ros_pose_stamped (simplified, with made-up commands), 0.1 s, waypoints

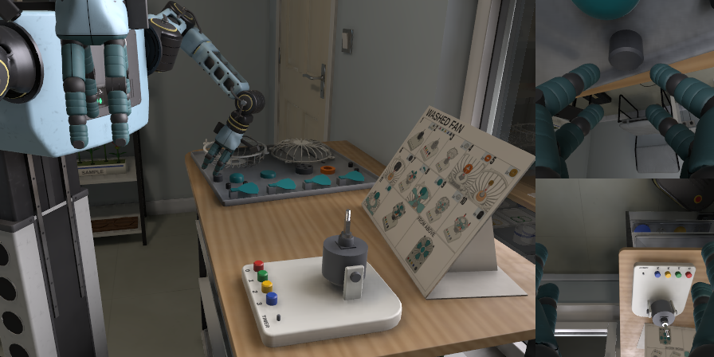R 342 -290 371, 0 0 -100, -57 82 0, 112, tips 19 -66 131, 19 66 131, -19 66 131, -19 -66 131. L 87 463 51, -49 -8 -87, 16 -99 0, 36, tips 19 26 131, 19 -26 131, -19 -26 131, -19 26 131. Base. Camera 673 -687 483, -32 88 -34, 94 34 1
right_pose: {position: {x: 0.3421, y: -0.2904, z: 0.3708}, orientation: {x: 0.299, y: -0.954, z: -0.001, w: 0.001}}
right_gripper: {position: 0.1117}
right_thumb: {thumb_x: 0.0186, thumb_y: -0.0659, thumb_z: 0.1311}
right_index: {index_x: 0.0186, index_y: 0.0657, index_z: 0.1312}
right_middle: {middle_x: -0.0186, middle_y: 0.0657, middle_z: 0.1312}
right_ring: {ring_x: -0.0186, ring_y: -0.0657, ring_z: 0.1312}
left_pose: {position: {x: 0.0871, y: 0.4625, z: 0.0514}, orientation: {x: 0.963, y: 0.076, z: -0.258, w: 0.021}}
left_gripper: {position: 0.0365}
left_thumb: {thumb_x: 0.0190, thumb_y: 0.0264, thumb_z: 0.1312}
left_index: {index_x: 0.0186, index_y: -0.0263, index_z: 0.1311}
left_middle: {middle_x: -0.0186, middle_y: -0.0257, middle_z: 0.1309}
left_ring: {ring_x: -0.0186, ring_y: 0.0259, ring_z: 0.1310}
base: {forward: 0.0000, left: 0.0000, turn_left: 0.000}

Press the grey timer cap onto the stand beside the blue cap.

right_pose: {position: {x: 0.3422, y: -0.2904, z: 0.3708}, orientation: {x: 0.295, y: -0.955, z: -0.003, w: 0.003}}
left_pose: {position: {x: 0.0877, y: 0.4606, z: 0.0341}, orientation: {x: 0.962, y: 0.080, z: -0.259, w: 0.023}}
left_thumb: {thumb_x: 0.0190, thumb_y: 0.0268, thumb_z: 0.1313}
left_index: {index_x: 0.0186, index_y: -0.0262, index_z: 0.1311}
left_middle: {middle_x: -0.0186, middle_y: -0.0251, middle_z: 0.1313}
left_ring: {ring_x: -0.0186, ring_y: 0.0250, ring_z: 0.1314}
base: {forward: 0.0002, left: -0.0003, turn_left: -0.001}
